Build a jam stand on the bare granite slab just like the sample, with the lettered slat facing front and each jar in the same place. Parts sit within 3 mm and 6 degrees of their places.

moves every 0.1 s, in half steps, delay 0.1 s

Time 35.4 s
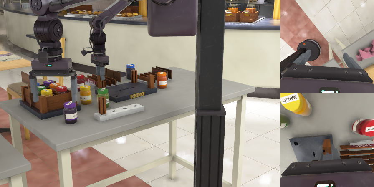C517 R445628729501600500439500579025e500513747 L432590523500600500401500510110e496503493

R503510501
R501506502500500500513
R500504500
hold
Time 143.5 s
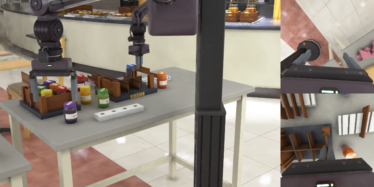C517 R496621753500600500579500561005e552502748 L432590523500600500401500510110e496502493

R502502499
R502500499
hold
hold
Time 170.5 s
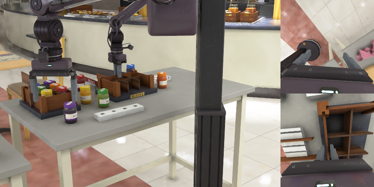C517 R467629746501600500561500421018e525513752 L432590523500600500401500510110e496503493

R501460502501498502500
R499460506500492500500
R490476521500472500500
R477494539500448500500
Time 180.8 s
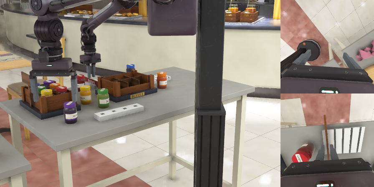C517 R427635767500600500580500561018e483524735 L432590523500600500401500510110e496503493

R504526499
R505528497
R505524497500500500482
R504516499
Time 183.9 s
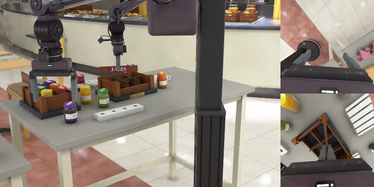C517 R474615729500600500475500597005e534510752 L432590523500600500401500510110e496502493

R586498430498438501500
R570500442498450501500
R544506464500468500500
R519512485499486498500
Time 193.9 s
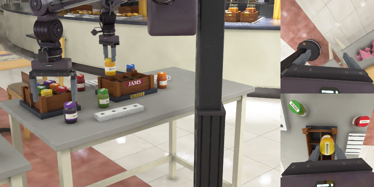C517 R458603728500600500431500572049e523509752 L432590523500600500401500510110e496503493

R502498499
R501498497
hold
hold
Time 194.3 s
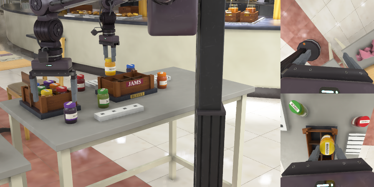C517 R458603728500600500431500572049e523509752 L431590523500600500401500510110e496503493

hold
R503510501
R502526499
R502542499
R502552499
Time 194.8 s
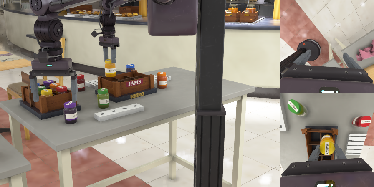C517 R458607728500600500431500572049e521510752 L432590523500600500401500510110e496503493

R503556501
R503554501
R504544499
R502530499
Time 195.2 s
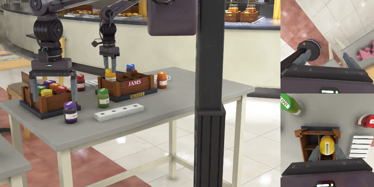C517 R458620728501600500431501572049e517512751 L432590523500600500401500510110e496503493

R502516499
R503510498500500500513
hold
R503500501
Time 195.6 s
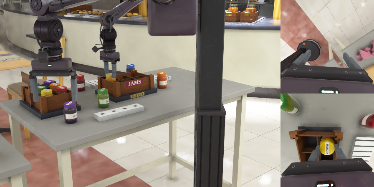C517 R458624728500600500431500572049e515513751 L432590523500600500401500510110e496503493

Re493494500
hold
hold
hold
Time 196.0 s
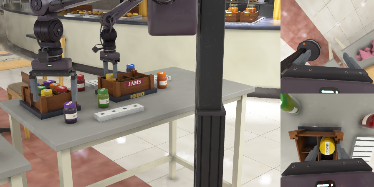C517 R458624728500600500431500572062e515512751 L432590523500600500401500510110e496502493

hold
R502482499
R502466499
R502462496
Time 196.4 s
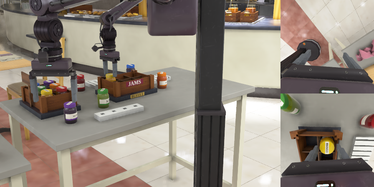C517 R458621728500600500431500572062e516511751 L432590523500600500401500510110e496502493

R501466487
R498480456
R493492423502502499500
R489498395502504499500
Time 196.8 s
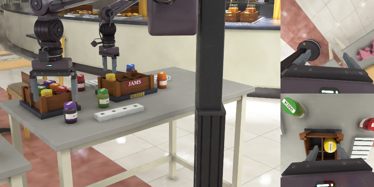C517 R457616718500600500431500573062e513511750 L432590523500600500401500510110e496502493

R487500377500504500500e412508474
R488500372500504500500
R489502376500504500500
R492518388500504500500
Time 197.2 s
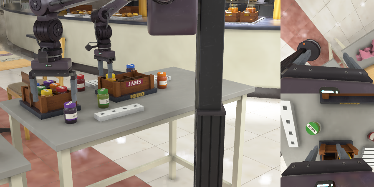C517 R453617688501600501434500575062e493514743 L432590522500600500401500510110e496502493

R492532407
R496534446498502501500
R499528477
R502516496e488506489
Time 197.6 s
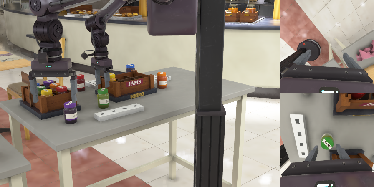C517 R452623677501600501435500576062e482520735 L431591522500600500401500510110e496502493

Re493494497
hold
hold
hold
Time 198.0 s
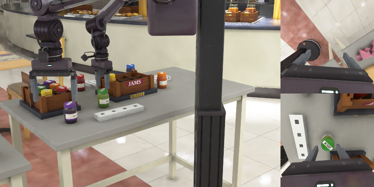C517 R452624677500600500435500576062e481519735 L432590522500600500401500510110e496502493

hold
R502500503
hold
R502500503
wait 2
R501510502
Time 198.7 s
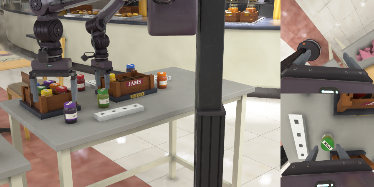C517 R452624677500600500435500576062e482519735 L432590522500600500401500510110e496502493

R501522502
R501524502
R501520502500500500476
R501514502
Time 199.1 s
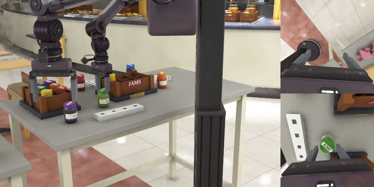C517 R452629677501600501435500576062e481522734 L432590522500600500401500510110e496502493

R503506501
hold
hold
hold
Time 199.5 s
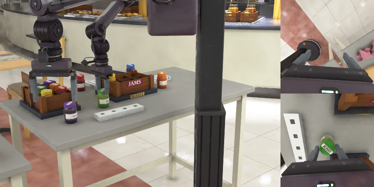C517 R452630677500600500435500576049e481522734 L432590522500600500401500510110e496502493

hold
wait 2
R502492503
R502482503
R500460500
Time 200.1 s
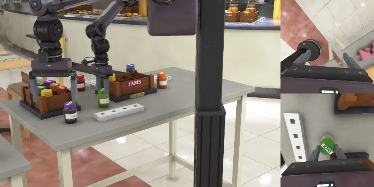C517 R452629677501600501435500576049e481521734 L432590522500600500401500510110e496502493

R500438500
R504424507500502500500
R509422518500506500500
R518422550500516500500
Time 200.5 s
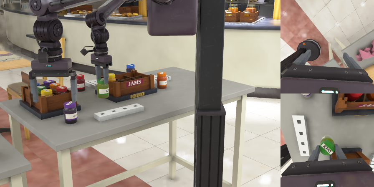C517 R452613679500600500437500577049e485515738 L432590522500600500401500510110e496502493

R527422582500526500500
R537434605500534500500
R540450617500538500500
R541470619500540500500
